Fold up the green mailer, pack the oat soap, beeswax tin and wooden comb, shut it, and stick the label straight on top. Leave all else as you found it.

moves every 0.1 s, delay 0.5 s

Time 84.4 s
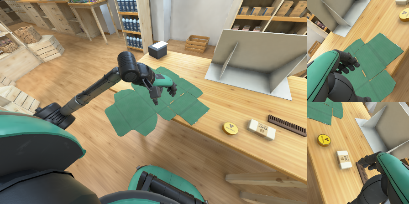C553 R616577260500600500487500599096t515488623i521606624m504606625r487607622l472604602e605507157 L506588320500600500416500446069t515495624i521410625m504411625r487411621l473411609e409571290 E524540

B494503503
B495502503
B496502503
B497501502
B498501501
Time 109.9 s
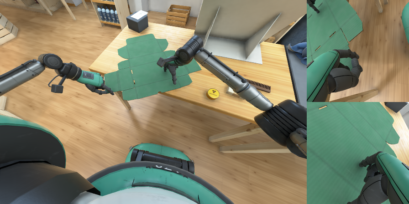C563 R519609344505599489460513591065t515492624i515601625m506544574r490540566l479539560e586569269 L425613321479598494406478474000t532422594i529391622m505459564r490462559l478463555e377543247 E512550

R501504499i501496501 L496501526501493500500i499499499
L499500516501496500500i500499499
L500500506
Ri502497501 L500500501i500499500
Ri502498501 Li499500500
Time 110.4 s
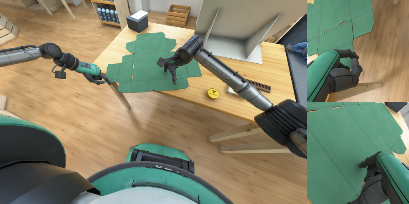C563 R519609344505599488460513591064t515492624i514598626m506544574r490540566l479539560e586569269 L418612335479597490412477459000t532422594i528392622m505459564r490462559l478463555e380522263 E512550

hold
R500497498i502499500 L500491498i500499500
R500486498 L499479495
R500476499i501500500 L505471499500500498500i501497500
R499470500i499505499 L513471508501501497500i501499500
R500471501i499507498 L522474519502502495500
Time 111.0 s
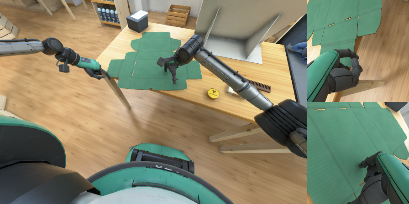C563 R519609344506599488460513591064t515492624i515599626m506544574r490540566l479539560e586569269 L417613342480597490414477453000t532422594i528392622m505459564r490462559l478463555e383518270 E512550

R500473501 L529477528503503493500
R501480501 L533479532504503492500
L534478533504503492500
R500498499 L533478533504503491500
L532478532504503491500
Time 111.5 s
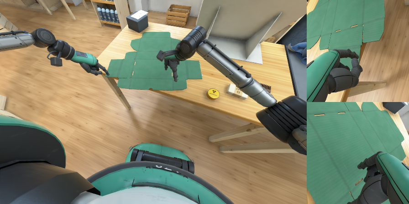C563 R519600344506599486460515590063t515492624i516597626m506544574r490540566l479539560e586566271 L420602344483598491414481454000t532422594i529390621m505459564r490462559l478463555e382516268 E512550

L523485523504502494500
L512492511502501497500
hold
hold
hold
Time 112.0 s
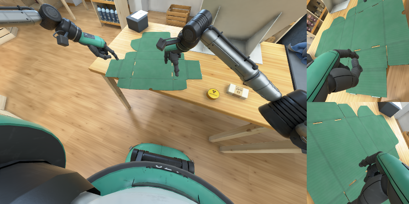C563 R519594344506599486460515590065t515492624i516601625m506544574r490540566l479539560e586564272 L435592358494600497410493457000t532422594i529390621m505459564r490462559l478463555e390511279 E512550

hold
hold
B503504505
B511512517
R499500501 L498501501 B519522530
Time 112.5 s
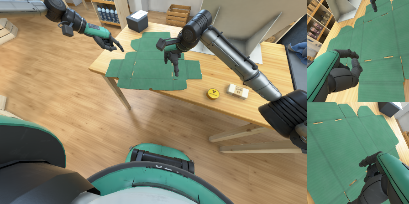C563 R519594344506599486460515590065t515492624i516601625m506544574r490540566l479539560e586564272 L441588365500600500409500459000t532422594i529390621m505459564r490462559l478463555e394511283 E512550

B524529539
B524530539
B521525533
B512514520
hold
hold
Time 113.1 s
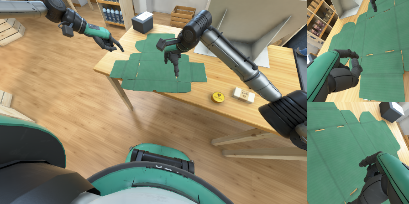C563 R519593344506599487460515590065t515492624i516601625m506544574r490540566l479539560e585564273 L441587365499600500409500459000t532422594i529390621m505459564r490462559l478463555e392511284 E512550

hold
hold
hold
hold
hold
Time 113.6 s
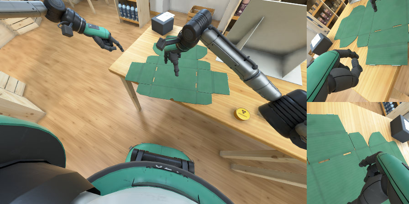C564 R519594344507599486460516590065t515492624i516601625m506544574r490540566l479539560e586564272 L441588365500600500409500459000t532422594i529390621m505459564r490462559l478463555e394511283 E512550

hold
hold
hold
E498500
E483500
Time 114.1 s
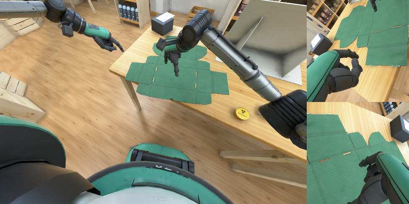C564 R519594344506599486460515590065t515492624i516601625m506544574r490540566l479539560e586564272 L441588365500600500409500459000t532422594i529390621m505459564r490462559l478463555e394511283 E512550

E462500
E448500
E454500
hold
hold
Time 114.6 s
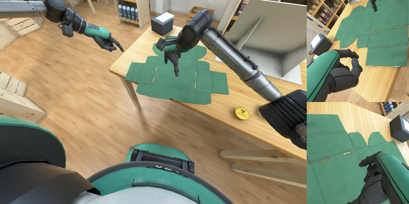C564 R519594344506599486459515590065t515492624i516601625m506544574r490540566l479539560e586564272 L440588365500600500409500458000t532422594i529390621m505459564r490462559l478463555e393511283 E512550

hold
hold
hold
hold
hold
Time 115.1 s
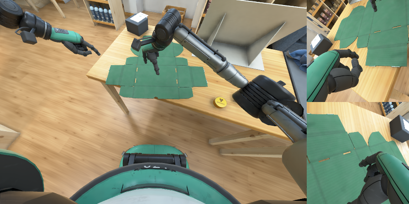C564 R498593345509599487444515581065t515492624i516601625m506544574r490540566l479539560e576564287 L417588351500600500418500442000t532422594i529390621m505459564r490462559l478463555e385511262 E501550

Lt500503504i498500500
Lt499520519i495501501m500500502r500500501
Lt493546531i491503502m500499505r500499503l500499501
Lt487570527i490504502m501498507l500499503
Lt487567514m501499506r500498506l501499502
Lt488549500i495502501m501498505l501500502
Lt493527496m500498504
Ll500500501
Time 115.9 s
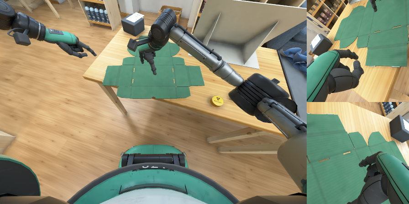C564 R496593345509599488442515580065t515492624i516601625m506544574r490540566l479539560e576564288 L415588349500600500419500441000t531439612i524391622m505459566r490462560l478463555e385511260 E500550

Ll500499501
hold
hold
Ll501500501
hold
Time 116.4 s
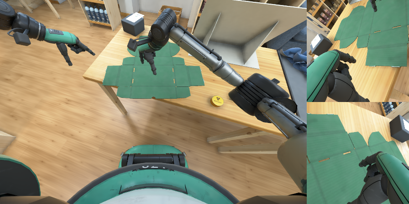C564 R496593345509599488442515580065t515492624i516601625m506544574r490540566l479539560e576564288 L415588349500600500419500441069t516509624i516394624m506457574r490460565l479462558e385511260 E500550

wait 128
L499499500
L494497499501499500500
L486494498501498501500
L478492497502497502500
L470489496503496502500
L464488494504496502500e491501480
L459487491504495502500e490503478
L455488488504494502500e490504476
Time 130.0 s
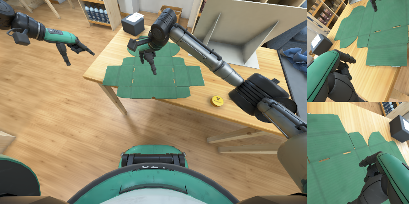C564 R496593345509599488442515580065t515492624i516601625m506544574r490540566l479539560e575564288 L413587349500600500420500440072t515512623i516394624m506456575r490460566l479461559e384511258 E500550

L453490485504493502500
L454493483504493501500
L456498480503493500500e491519472
L461504479503494499500e493525474
L468509481503495497500e494530476
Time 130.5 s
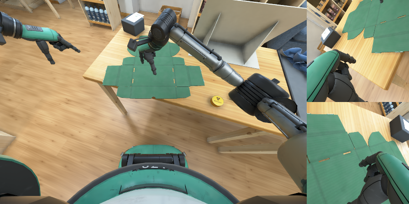C564 R496593345509599488442515580065t515492624i516601625m506544574r490540566l479539560e576564288 L399582347497600505424501436072t515512623i516394624m506456575r490460566l479461559e381512251 E500550

L478516483503497496500e497536481
L488521488503499495500e501539486
L501525494502501494500e503543494
L515525503503503493500e507545501
L526526510503505493500e510545509
